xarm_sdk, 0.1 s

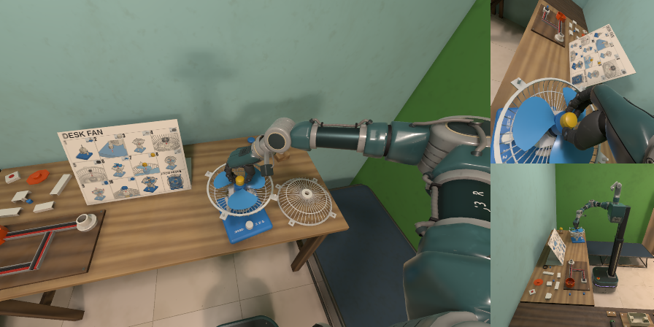R 512 -75 206, -1 0 -100, 40 92 0, 22, tips 15 29 124, 24 67 125, 5 65 124, -10 41 57, -22 41 52. Base. Camera 131 -19 726, 65 -12 -75, -19 -98 0
arm.set_servo_cartesian([512.1, -74.7, 205.6, 180.0, -0.5, 156.4])
arm.set_gripper_position(197)
arm.move_thumb(14.6, 28.6, 124.0)
arm.move_index(23.9, 66.5, 125.2)
arm.move_middle(5.5, 65.3, 124.2)
arm.move_ring(-9.7, 41.4, 56.9)
arm.move_little(-21.7, 41.0, 51.6)
base.move(0.0, 0.0, 0.0)

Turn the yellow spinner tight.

arm.set_servo_cartesian([509.9, -73.1, 206.2, 179.5, -0.8, 139.9])
arm.set_gripper_position(64)
arm.move_thumb(18.3, 41.8, 120.9)
arm.move_index(22.8, 58.3, 123.2)
arm.move_middle(5.5, 60.3, 123.2)
arm.move_ring(-9.8, 41.9, 56.0)
arm.move_little(-21.6, 41.7, 50.9)
base.move(0.1, -0.1, 0.0)
